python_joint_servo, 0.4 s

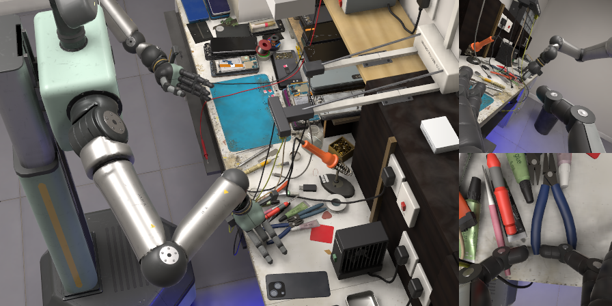R joints 40 74 -56 128 -68 -34 -151, 446 -328 3, 37 1 -93, 20 -98 6, 12, tips 0 -17 129, 23 101 130, 0 12 131, -23 101 131. L joints -6 77 -53 127 15 42 151, 324 111 138, 28 -95 17, -91 -19 38, 67, tips 0 10 145, 23 -85 142, 0 -74 147, -23 -85 142. Torso joints 649. Camera 152 -1354 1642, 13 62 -77, 97 -23 -2
right.servo_j([0.691, 1.288, -0.978, 2.228, -1.185, -0.595, -2.637])
right.gripper.move(0.012)
right.move_thumb(0.000, -0.017, 0.129)
right.move_index(0.023, 0.101, 0.130)
right.move_middle(0.000, 0.012, 0.131)
right.move_ring(-0.023, 0.101, 0.131)
left.servo_j([-0.106, 1.336, -0.920, 2.211, 0.258, 0.736, 2.644])
left.gripper.move(0.067)
left.move_thumb(0.000, 0.010, 0.145)
left.move_index(0.023, -0.085, 0.142)
left.move_middle(0.000, -0.074, 0.147)
left.move_ring(-0.023, -0.085, 0.142)
torso.move(0.649)

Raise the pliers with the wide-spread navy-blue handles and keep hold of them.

right.servo_j([0.627, 1.412, -0.985, 2.294, -1.060, -0.561, -2.737])
right.gripper.move(0.000)
right.move_thumb(0.000, -0.011, 0.129)
right.move_index(0.023, 0.103, 0.129)
right.move_middle(0.000, 0.004, 0.131)
right.move_ring(-0.023, 0.103, 0.129)
left.servo_j([-0.107, 1.336, -0.920, 2.211, 0.258, 0.736, 2.643])
left.gripper.move(0.066)
left.move_index(0.023, -0.084, 0.142)
left.move_ring(-0.023, -0.084, 0.142)
